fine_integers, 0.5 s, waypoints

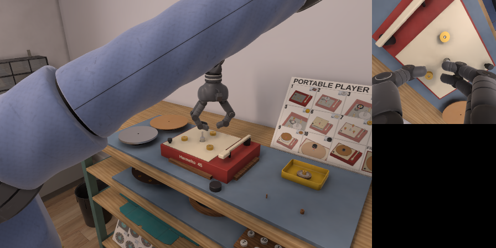R 765 -146 115, -1 1 -100, -73 68 2, 30, tips 0 -27 158, 15 25 160, -15 25 160. Base. Camera 29 -657 506, 69 61 -39, 65 -76 -3
76488,-14599,11498,12452,-28729,-196,2980,0,-2700,15849,1517,2534,16027,-1517,2526,16011,0,0,0

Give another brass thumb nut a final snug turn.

80389,-12487,9257,13047,-28552,-209,2973,0,-2680,15804,1517,2512,16024,-1517,2537,16003,0,0,0
